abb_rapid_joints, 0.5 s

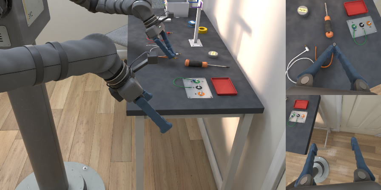R joints 111 82 -123 126 -128 55 18, 512 -349 162, 55 20 -81, 34 -94 0, 124. L joints 37 43 -47 109 -163 82 3, 607 195 54, 55 -22 -81, -37 -93 0, 0. Camera 475 -961 655, 0 81 -58, 100 0 1
T_ROB_R: MoveAbsJ [111.5,82.4,-122.6,126.3,-128.0,55.0,18.0], vmax, fine, tool0;
T_ROB_R: g_MoveTo 124.0;
T_ROB_L: MoveAbsJ [37.4,42.9,-46.6,108.5,-163.3,82.5,3.4], vmax, fine, tool0;
T_ROB_L: g_MoveTo 0.1;

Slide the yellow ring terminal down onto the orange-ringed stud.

T_ROB_R: MoveAbsJ [111.5,82.4,-122.6,126.2,-128.0,55.0,17.9], vmax, fine, tool0;
T_ROB_L: MoveAbsJ [71.2,40.7,-79.5,111.5,-164.4,92.9,38.9], vmax, fine, tool0;
T_ROB_L: g_MoveTo 0.0;
